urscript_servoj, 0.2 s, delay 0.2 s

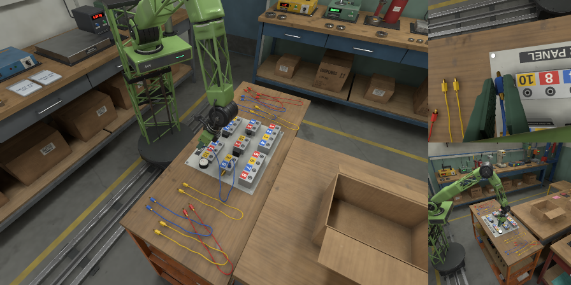R joints 1 55 107 -28 42 -9, 763 -85 119, -32 -31 -90, -57 82 -8, 13. Torso joints 816. Base. Camera 1379 -407 883, -57 37 -73, 55 83 0
servoj([0.0129, 0.9540, 1.8635, -0.4922, 0.7244, -0.1626])
rq_move(224)
set_torso([0.816])
set_base([0.000, 0.000, 0.0000])

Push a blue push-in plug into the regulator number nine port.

servoj([-0.0866, 0.8814, 2.0314, -0.4714, 0.3332, -0.1269])
rq_move(255)
set_base([0.000, 0.000, 0.0001])
